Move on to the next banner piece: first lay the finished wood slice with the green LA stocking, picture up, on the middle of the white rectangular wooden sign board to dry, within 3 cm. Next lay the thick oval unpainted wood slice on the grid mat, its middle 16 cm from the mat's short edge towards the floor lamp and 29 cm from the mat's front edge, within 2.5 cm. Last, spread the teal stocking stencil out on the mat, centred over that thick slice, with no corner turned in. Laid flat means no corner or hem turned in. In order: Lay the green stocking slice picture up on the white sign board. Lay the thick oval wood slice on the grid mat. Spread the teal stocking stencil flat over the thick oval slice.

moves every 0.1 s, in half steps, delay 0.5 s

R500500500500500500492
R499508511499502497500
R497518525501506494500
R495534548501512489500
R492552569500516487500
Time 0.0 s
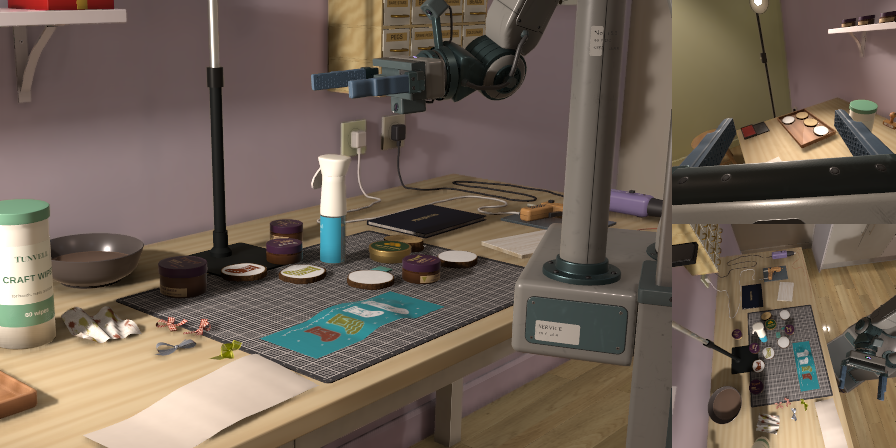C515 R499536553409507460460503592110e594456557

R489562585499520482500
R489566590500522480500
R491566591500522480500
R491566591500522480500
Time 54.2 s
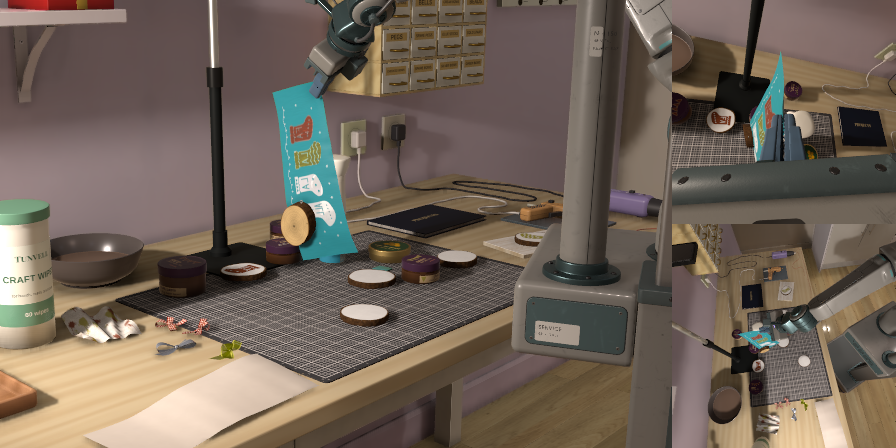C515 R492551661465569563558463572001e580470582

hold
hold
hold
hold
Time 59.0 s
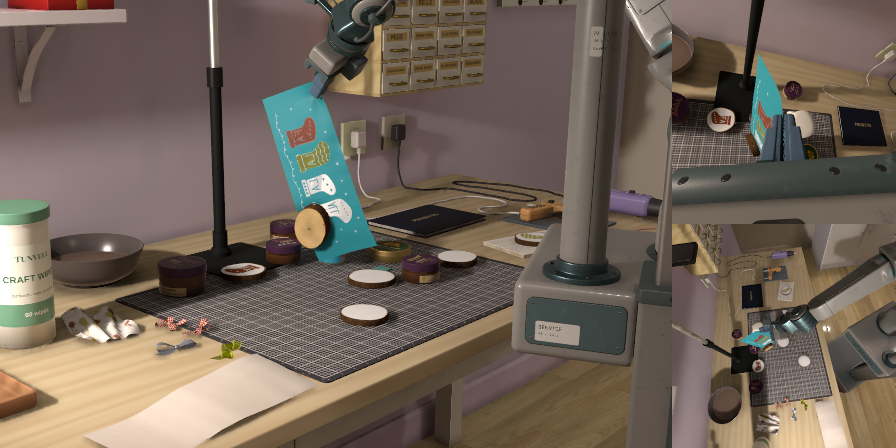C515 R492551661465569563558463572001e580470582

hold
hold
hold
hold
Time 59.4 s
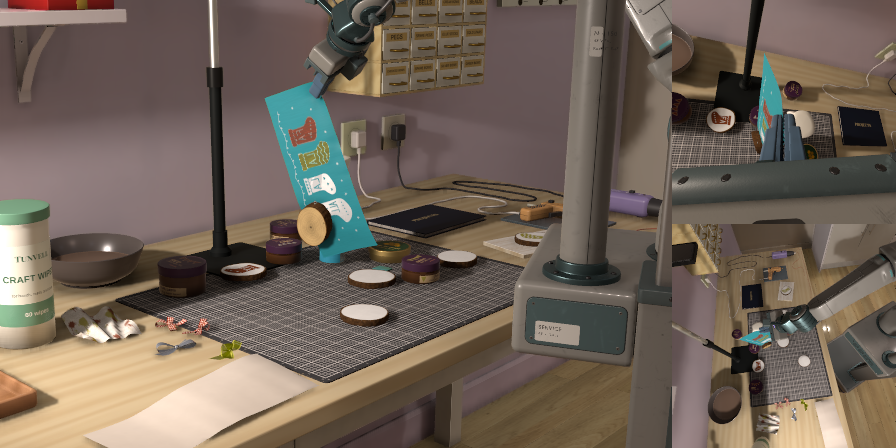C515 R492551661465569563558463572001e580470582

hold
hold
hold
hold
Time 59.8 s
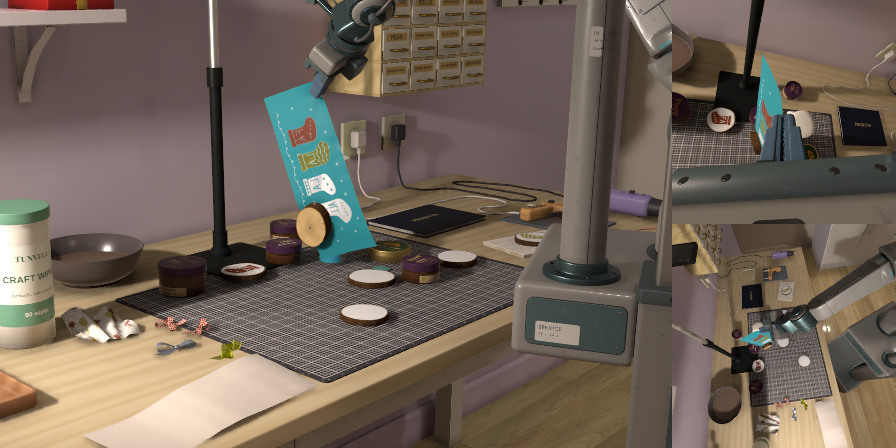C515 R492551661465569563558463572001e580470582

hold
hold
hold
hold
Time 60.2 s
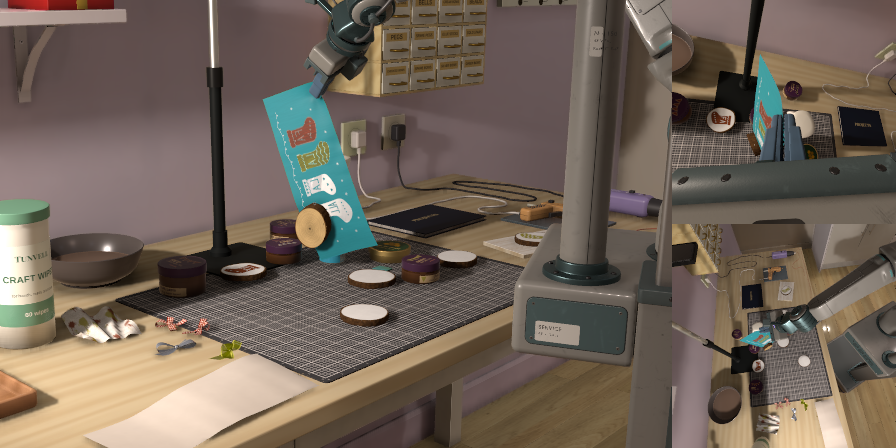C515 R492551661465569563558463572001e580470582

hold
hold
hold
R492500483
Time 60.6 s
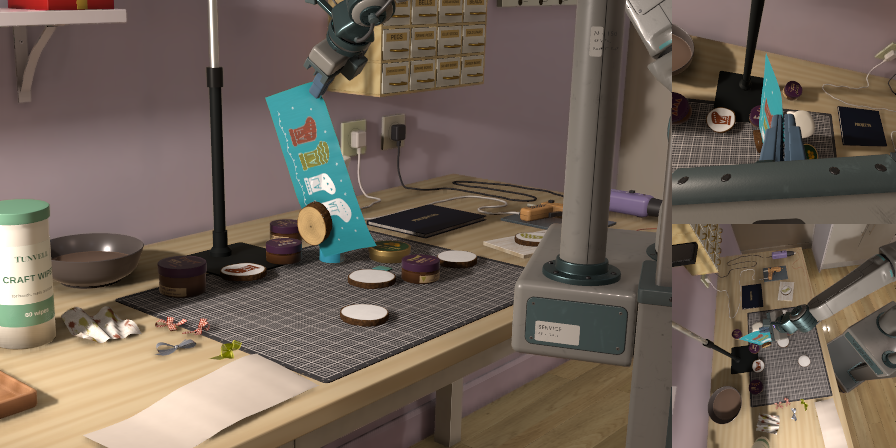C515 R492551661465569563558463572001e580470582

R483500466
R477500454
R476502452
R477502450
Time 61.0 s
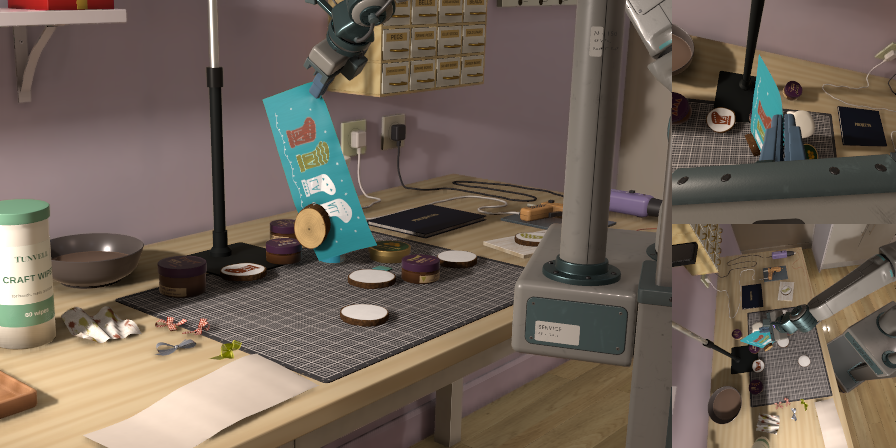C515 R492551661465569563558463572001e580470582

R477502450
R478504452
R482510459e482500481
R486520469e481504484
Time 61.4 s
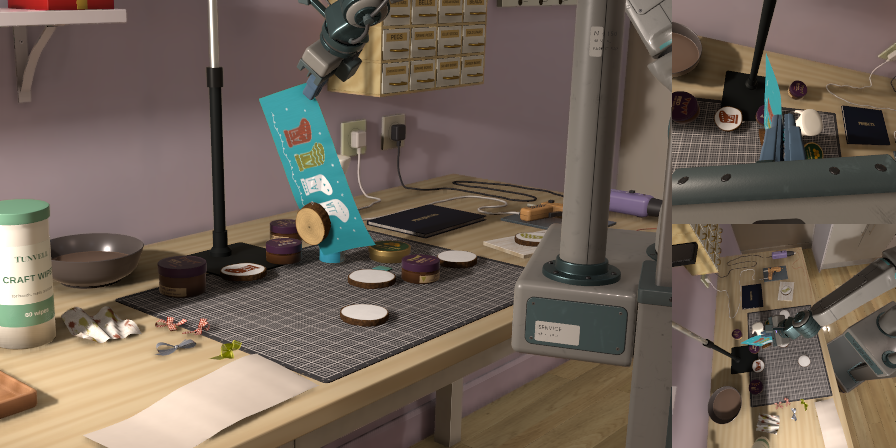C515 R489551655465569563558463572001e578469580

R492528479
R496532485
R496532485
R495532482
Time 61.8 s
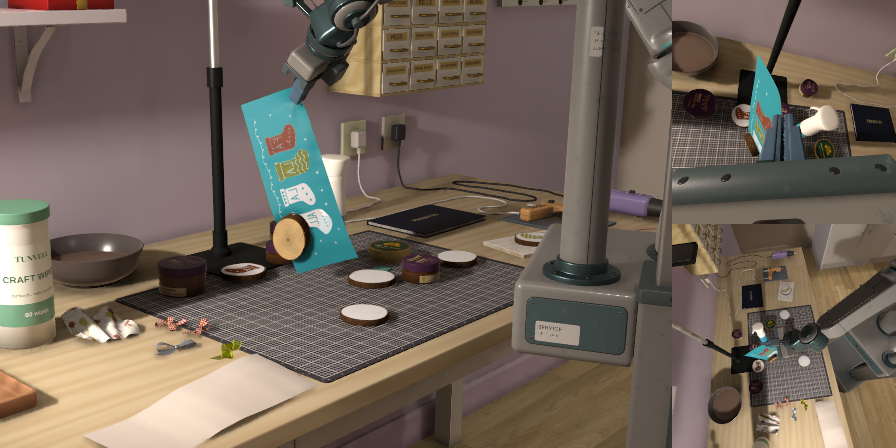C515 R484552644465569564558463572001e576469576

R493530481
R492524474
R490520465
R486514454
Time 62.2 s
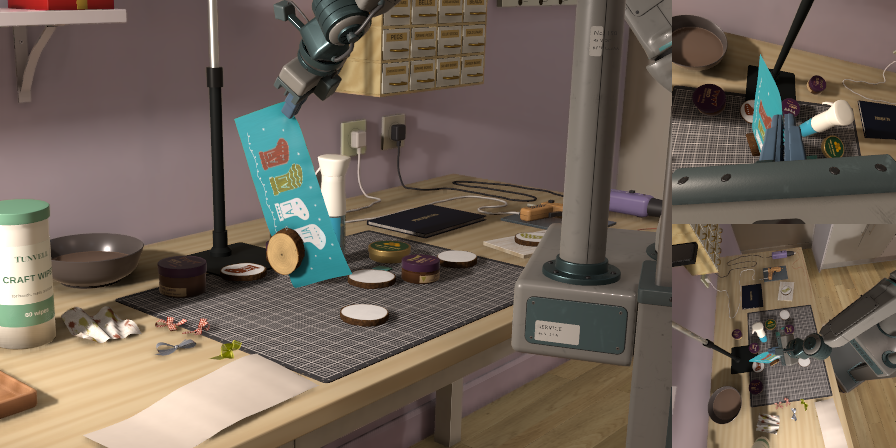C515 R482558638465569563558463572001e571470573

R483512446
R484510444
R484510444
R481512445
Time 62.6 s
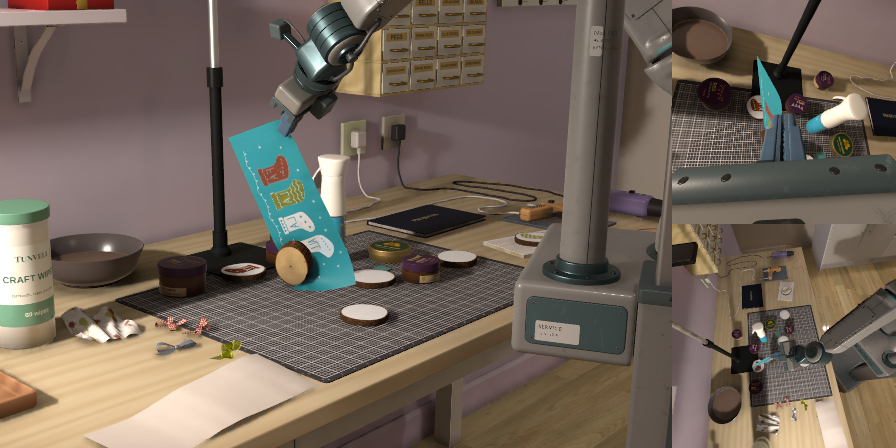C515 R480564634465569563558463572001e568472572

R483518446
R484524449
R485528451e475512478
R486532454e475516478
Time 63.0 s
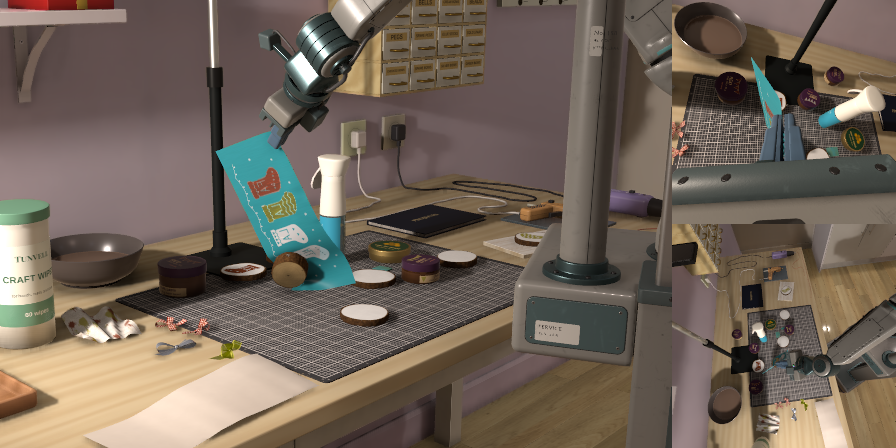C515 R476567622465569564558463572001e565473567

R486534458e475518482
R490538465
R490538469
R491540472
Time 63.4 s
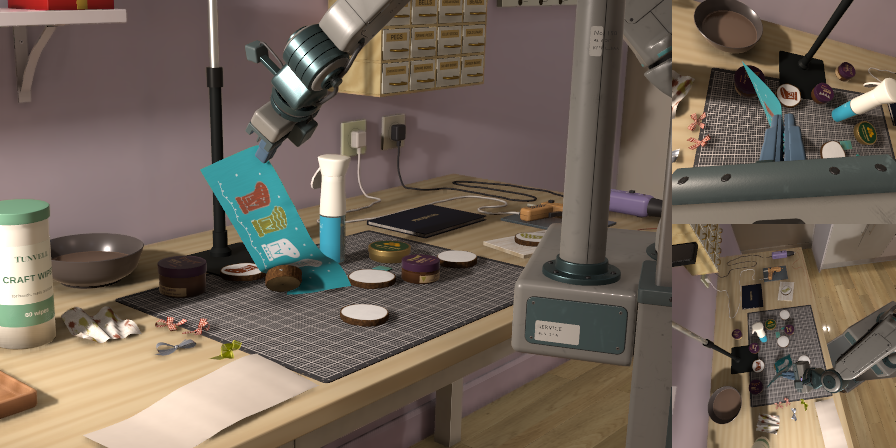C515 R473571611465569564558463572001e560475563

R492540474
R495538478
R495532482
R498520490
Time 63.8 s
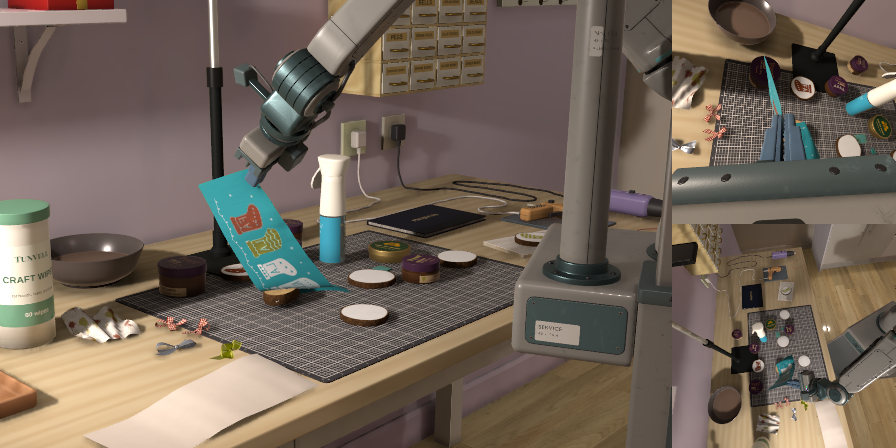C515 R470578603465569564558463572001e556478560

hold
hold
hold
R501488512
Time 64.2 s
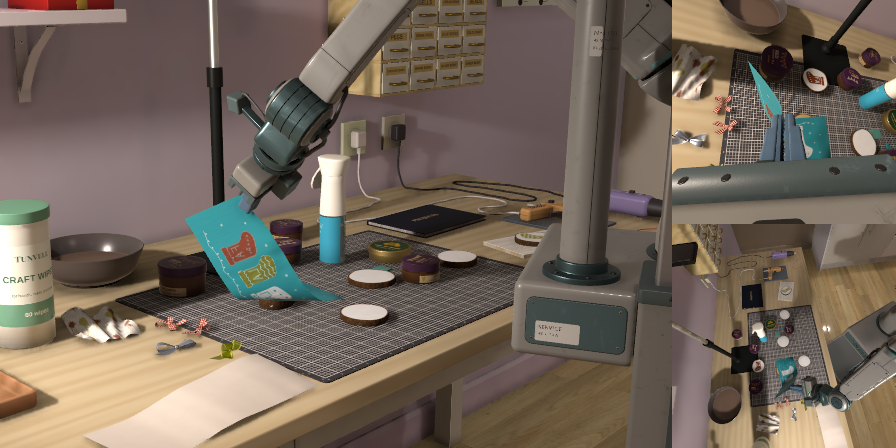C515 R468588597465569564558463572001e550484558

R503474526
R507464538
R507462543
R510462544
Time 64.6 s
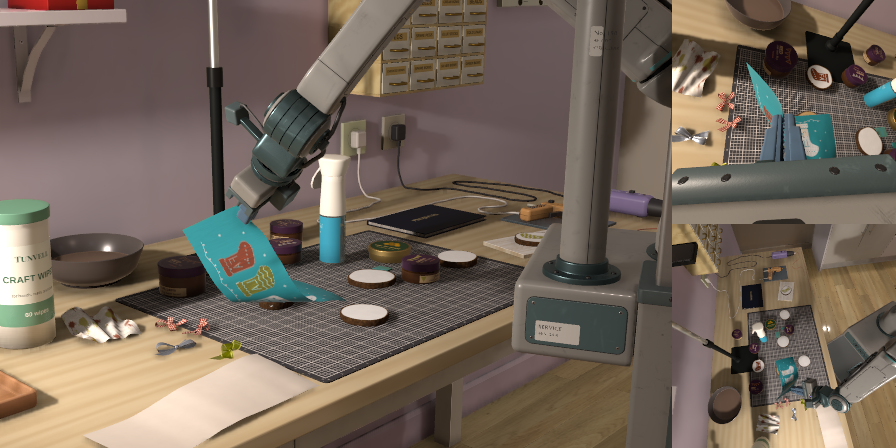C515 R468589596465569564558463572001e549484558

R516462542
R520464542
R518464541
R516468538
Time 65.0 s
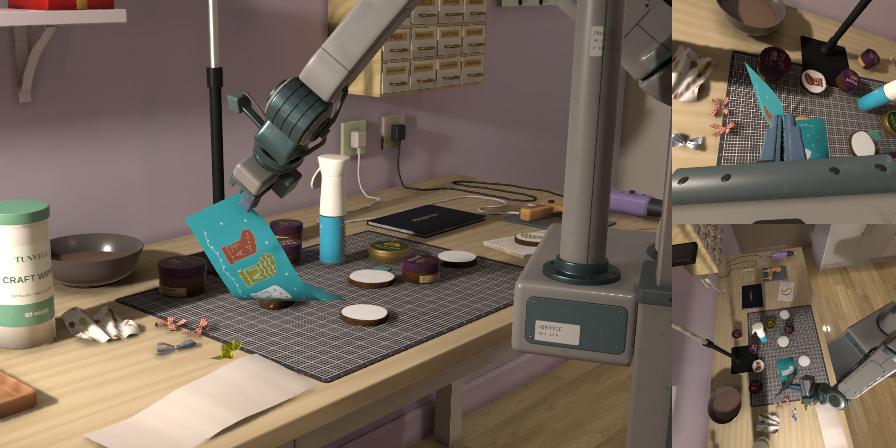C515 R469585601465569564558463572001e552482560

R513474530
R509486515
hold
R500500500
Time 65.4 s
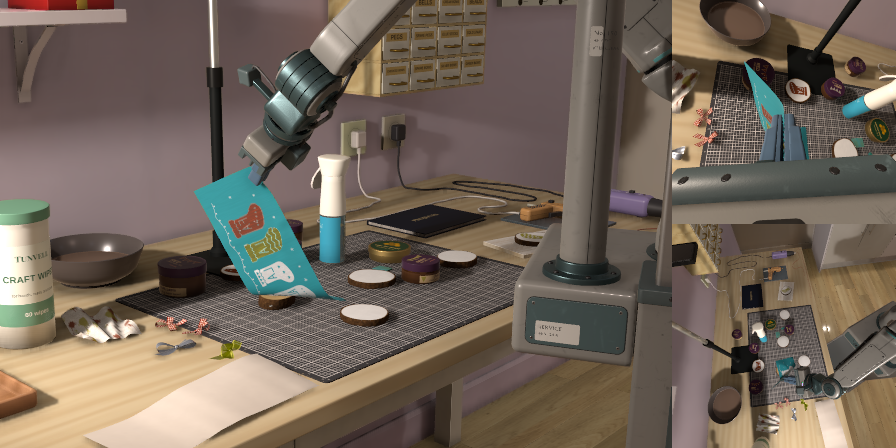C515 R472577610465569564558463572001e558477564

hold
hold
hold
hold
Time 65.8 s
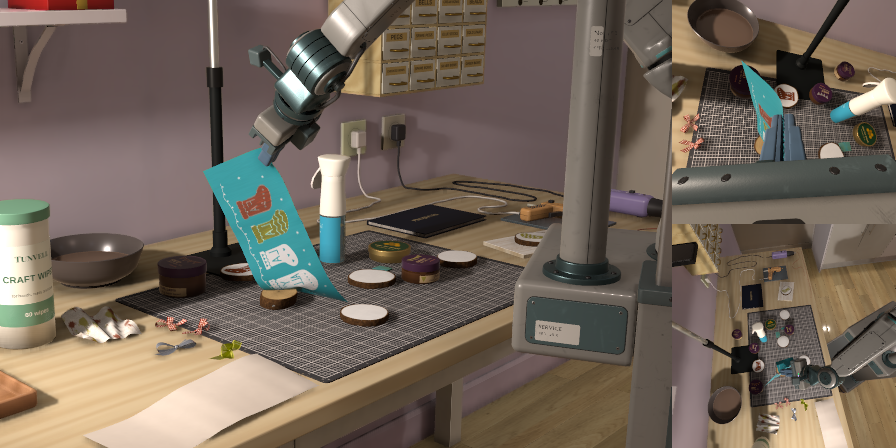C515 R474572617465569563558463572001e562475566

R508490510
R518478524
R525470536
R530468540
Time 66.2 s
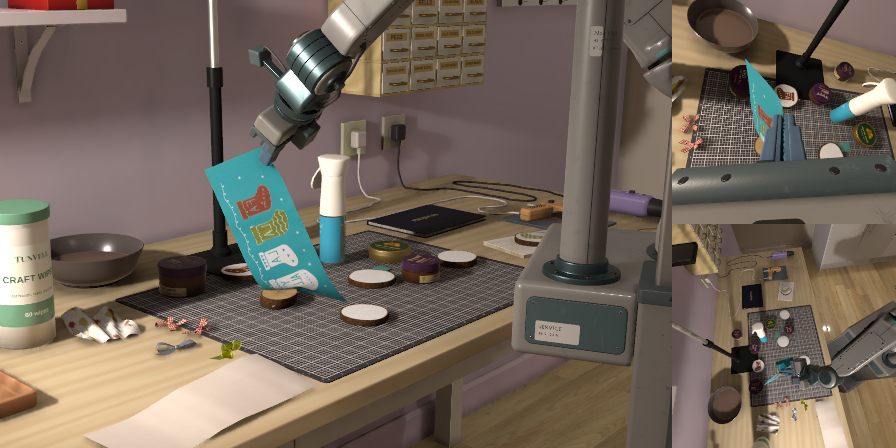C515 R474572617465569564558463572001e562475566

R528464539
R527460537
R525460536
R523460535
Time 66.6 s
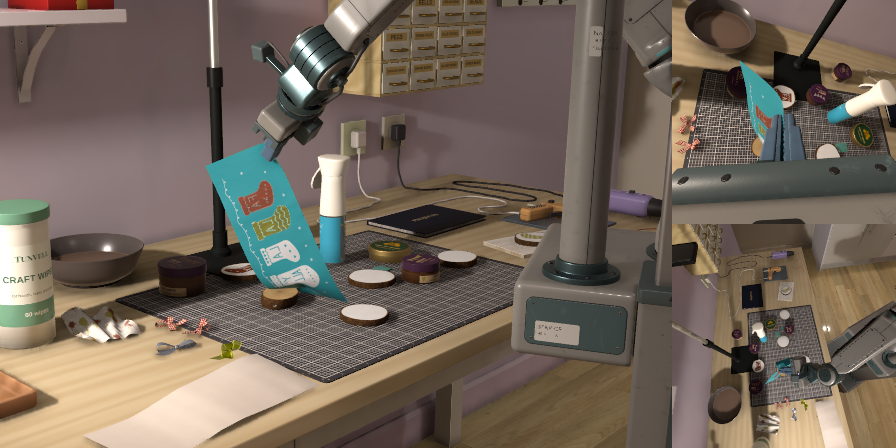C515 R476569619465569564558463572001e564473567

R521464532
R517470525
R509484513
R503494503
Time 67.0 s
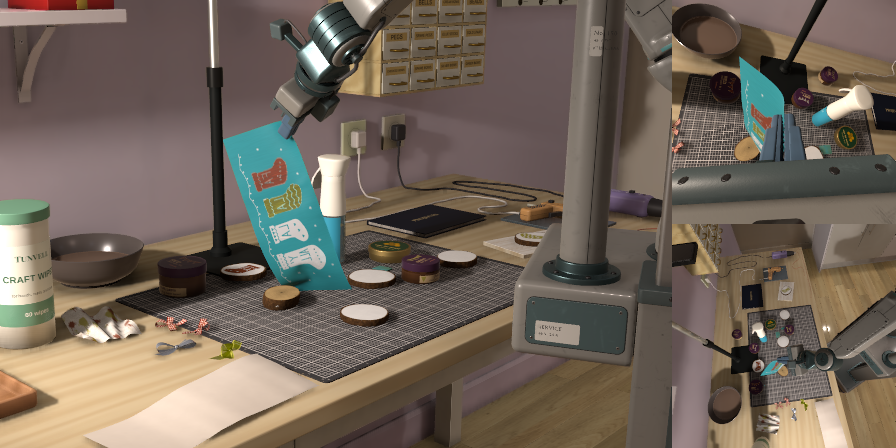C515 R482562627465569563558463572001e571469569

hold
hold
hold
hold
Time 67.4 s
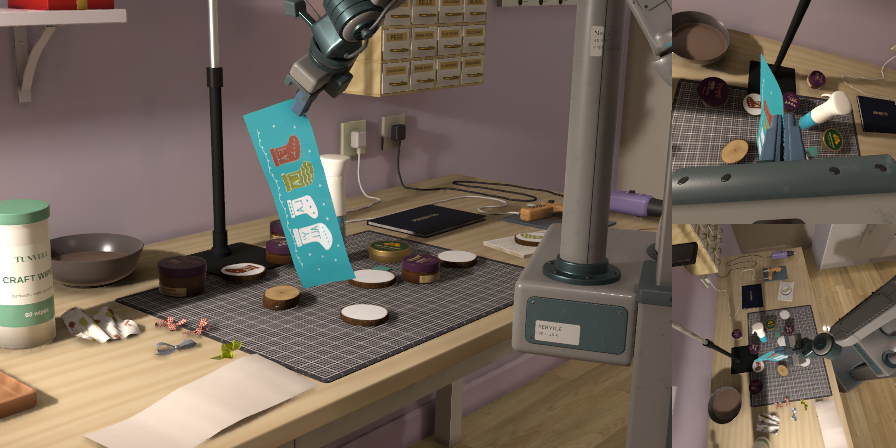C515 R486554634465569563558463572001e577466570

hold
hold
hold
hold
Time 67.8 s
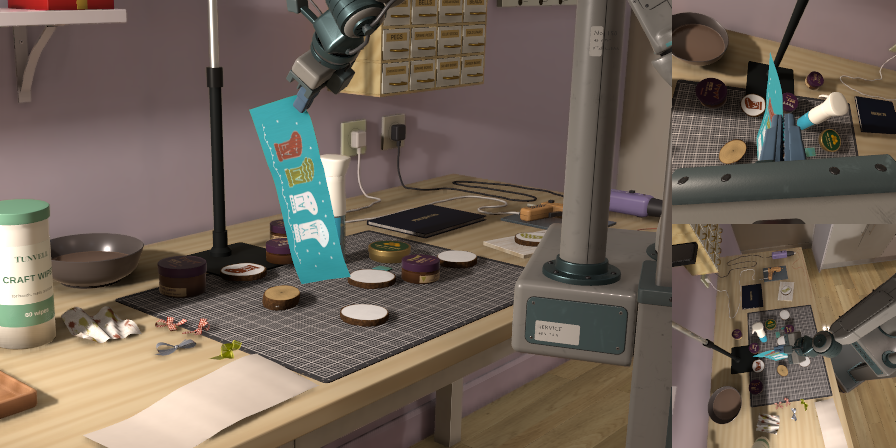C515 R487554635465569563558463572001e577466570

hold
hold
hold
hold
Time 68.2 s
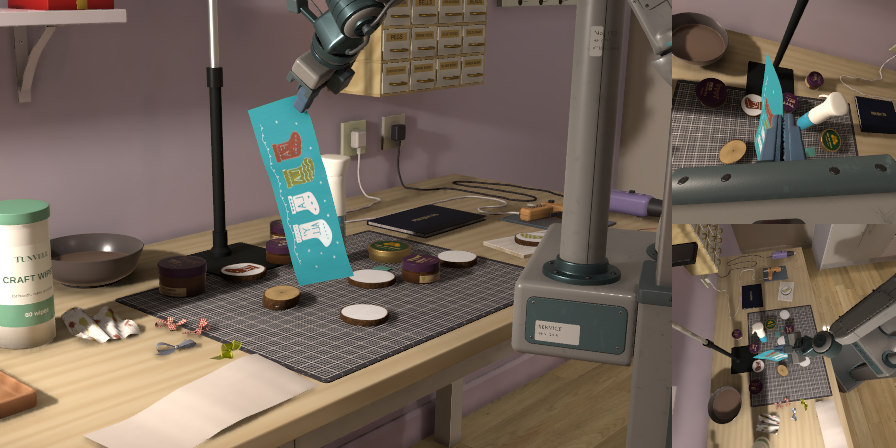C515 R487554635465569563558463572001e577466570

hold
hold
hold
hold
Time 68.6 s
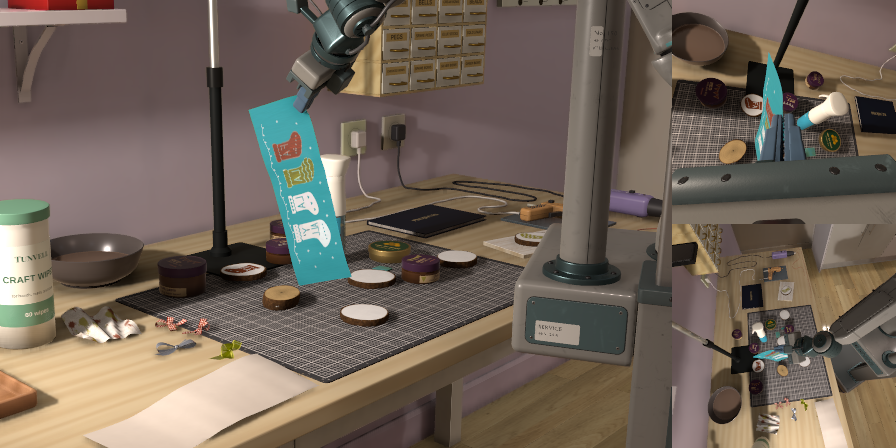C515 R487554635465569563558463572001e577466570

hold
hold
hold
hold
R517492501500496500500
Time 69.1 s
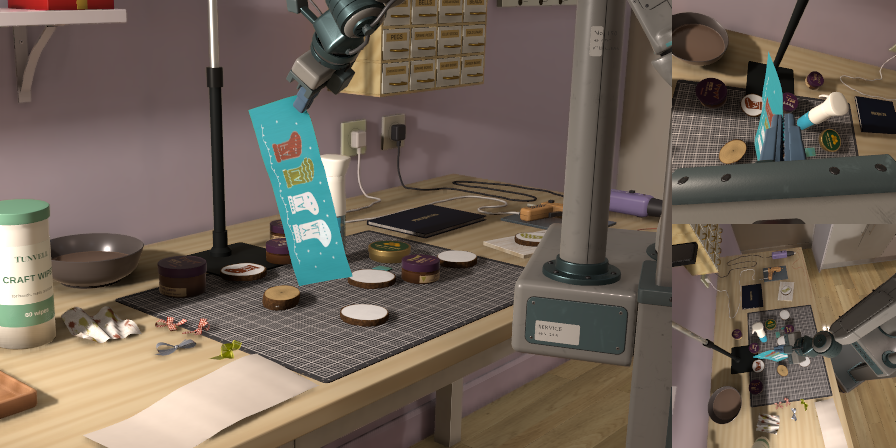C515 R487554635465569563558463572001e577466570

R537484502500492500500
R555482501500490500500
R562488500500488500500
R566496500500488500500
R569500499500486500500
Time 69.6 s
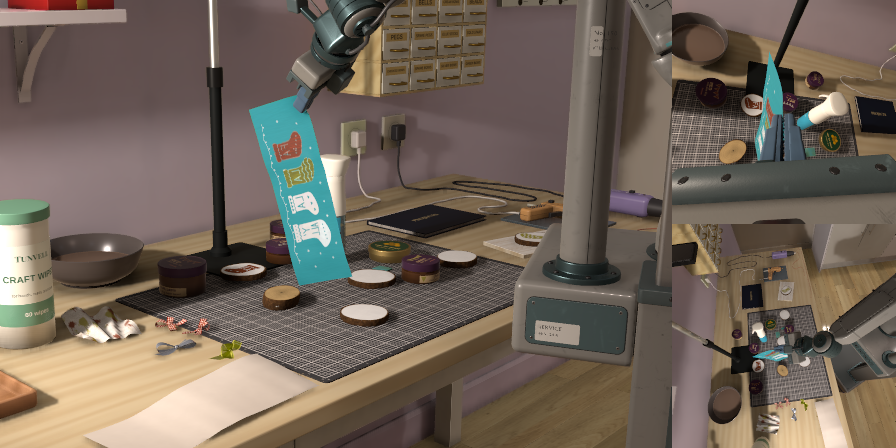C515 R487554635465569563558463572001e577466570

R569502499499486497500
R569502499501488498500
R567502498500488500500
R566500500500488500500
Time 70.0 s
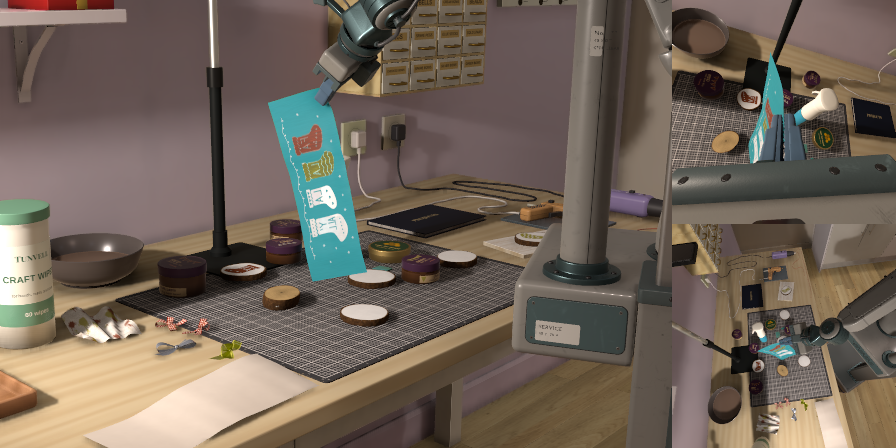C515 R497551635460569561553463576001e586461568

R557502500500488500500
R545504499498492499500
R525502498
R507502499500498500500
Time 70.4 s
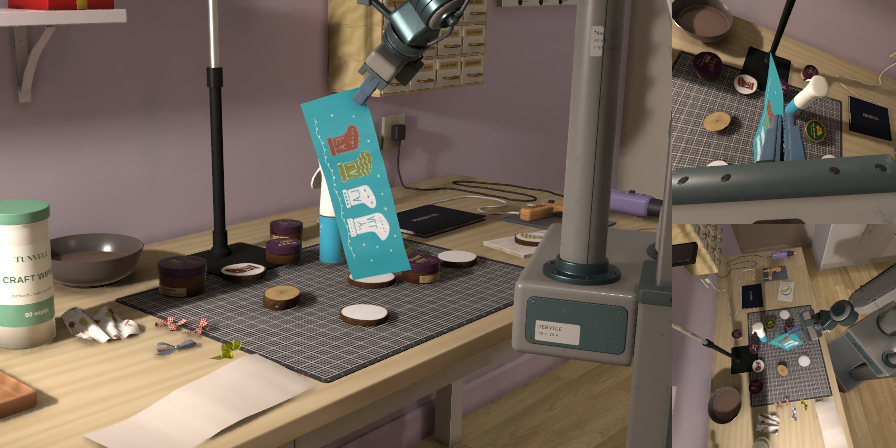C515 R512551635455569557545463581001e597456563

R500502500
hold
hold
hold
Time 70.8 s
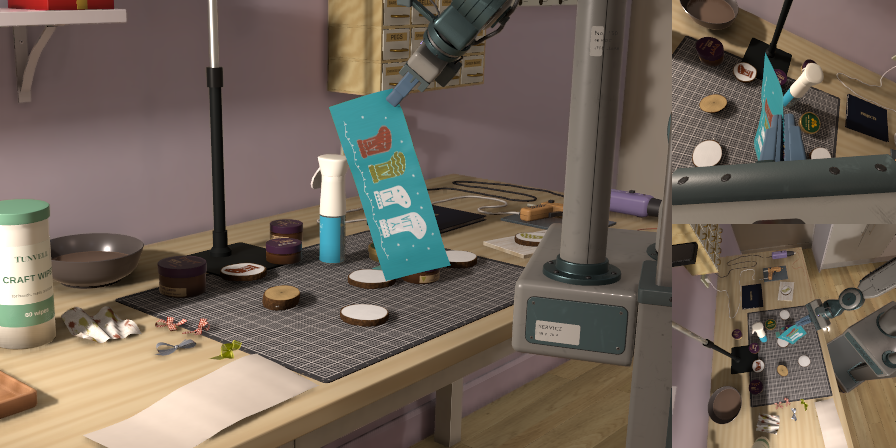C515 R524551634450569553538463585001e605454559

hold
hold
hold
hold
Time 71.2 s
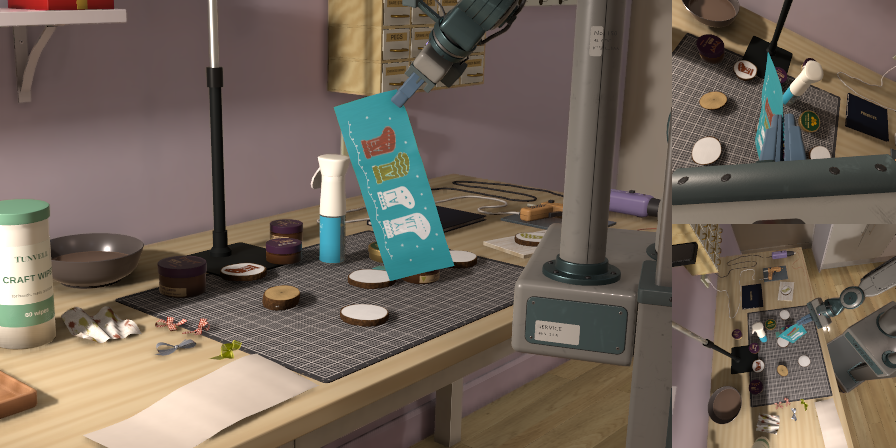C515 R525551634450569552538463585001e606454560

hold
hold
hold
hold
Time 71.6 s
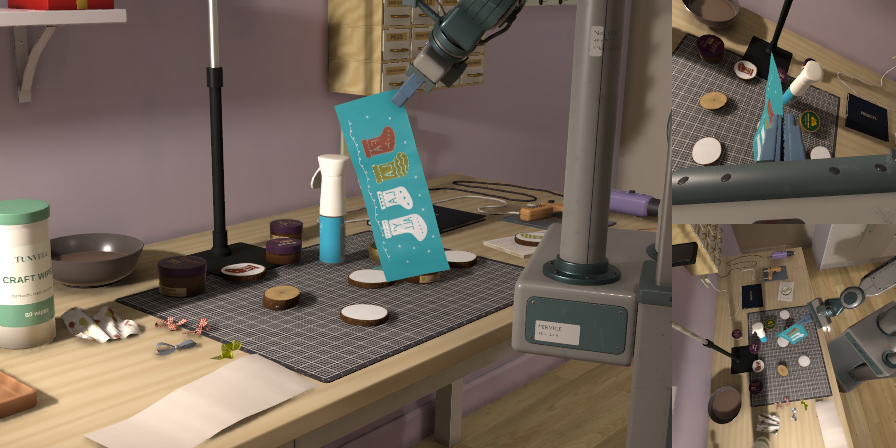C515 R525551634450569552538463585001e606454560

hold
hold
hold
hold
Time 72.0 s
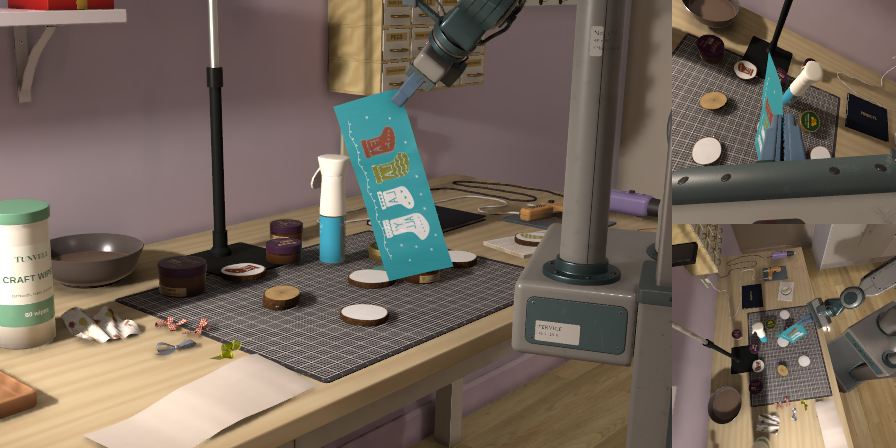C515 R525551634450569552538463585001e606454560

hold
hold
R505514504
R507528503
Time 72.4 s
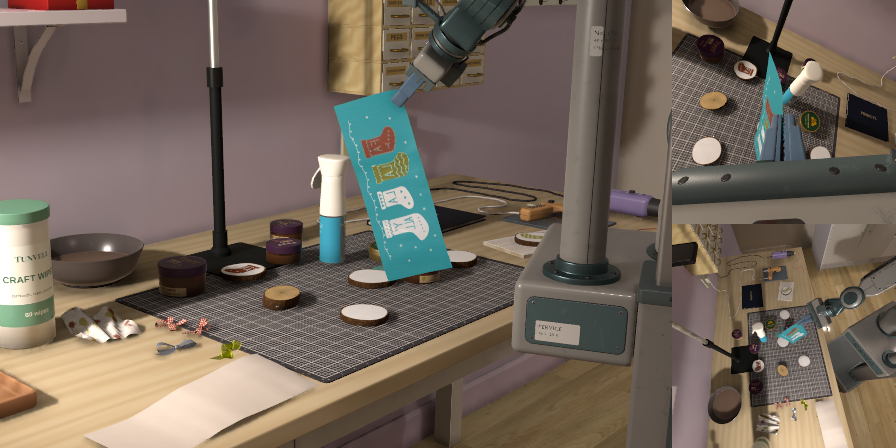C515 R525551634450569552538463585001e606454560

R499532493
R490528480
R485528471
R487528472
R487530472e480506510
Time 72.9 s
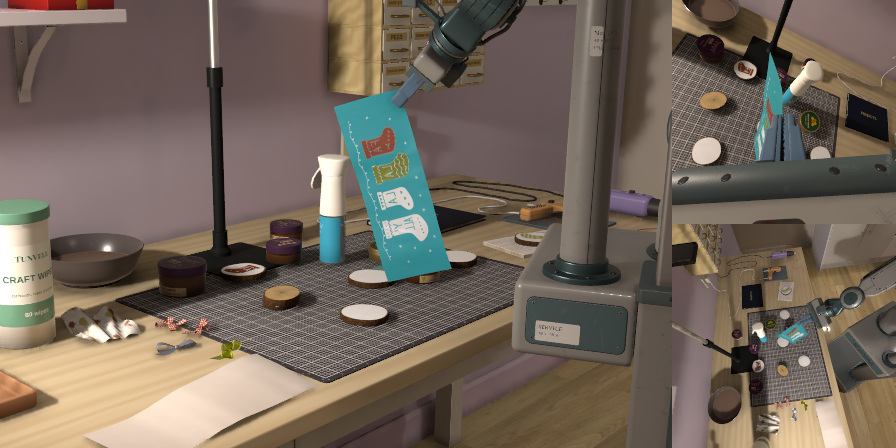C515 R525552634450569552538463585001e606454561

R486530469
R485530466
R486536463
R487540457
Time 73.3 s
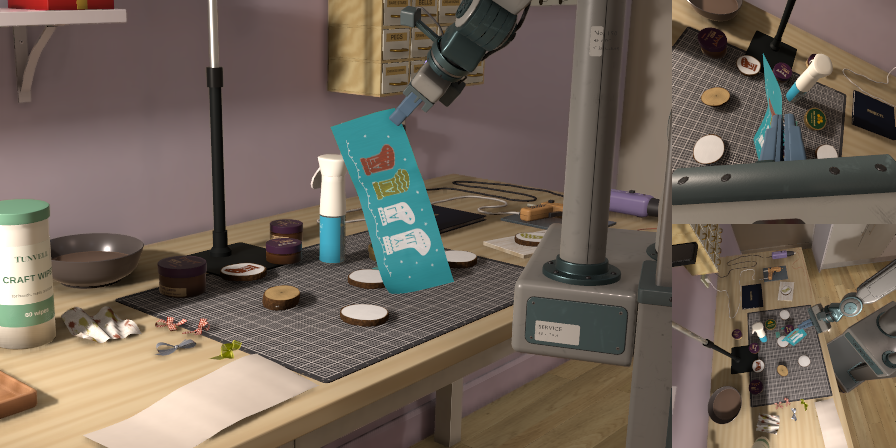C515 R524559631450569552538463585001e605455566

R486542454
R490538460
R492530470
R495516482
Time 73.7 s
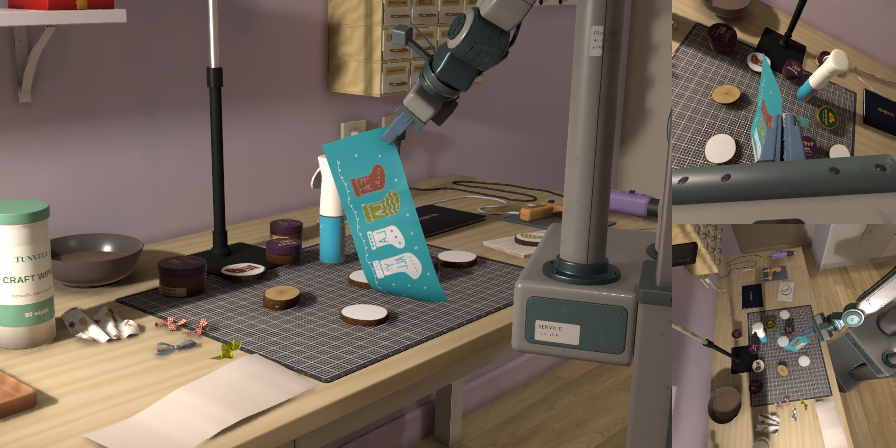C515 R521565624450569552538463585001e600457569

hold
hold
hold
hold
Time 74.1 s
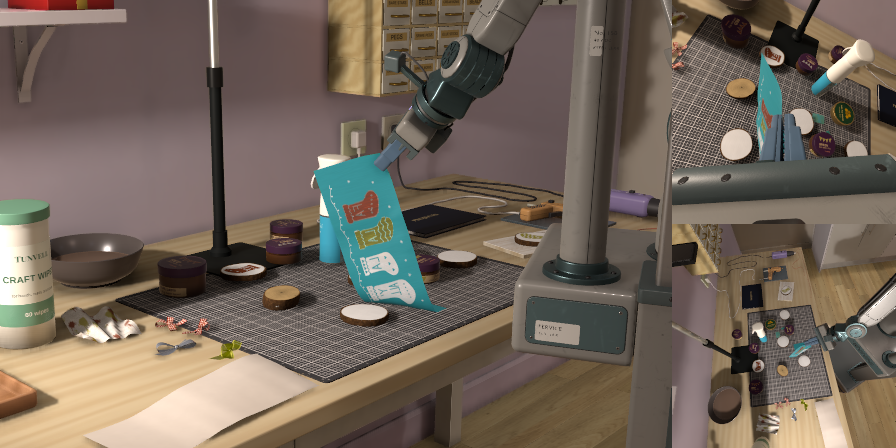C515 R518574615450569552538463585001e594459573

hold
hold
hold
R496512485
R489524466
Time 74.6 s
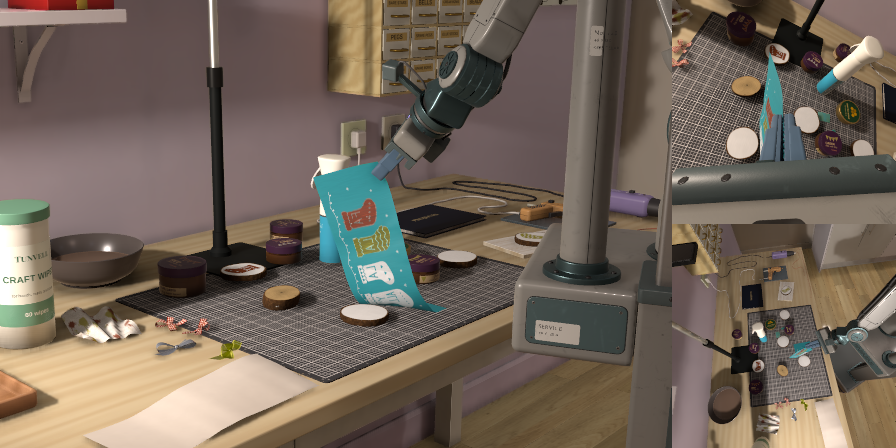C515 R517576613450569552538463585001e593460574

R481538450
R477548436
R475552431
R474554433501500498500
R470558431506504492500
R467562428512508484500
